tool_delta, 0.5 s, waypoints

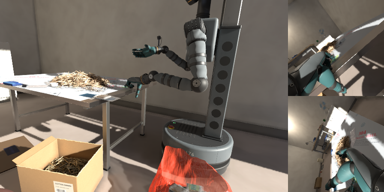R -37 -79 1173, -60 -7 -80, -77 32 55, 96, tips 15 -12 123, 21 106 124, 4 106 125, -13 107 122, -28 104 102. L -77 208 988, -38 87 31, 68 49 -54, 71, tips 15 11 123, 15 -105 124, 6 -43 74, -10 -40 66, -21 -39 60. Camera 670, 1 24 97, 100 -5 0

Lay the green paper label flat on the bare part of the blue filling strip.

R500500500500500500500 L513537482499496492499t500501500i500501500m500500500r500500500l500500501
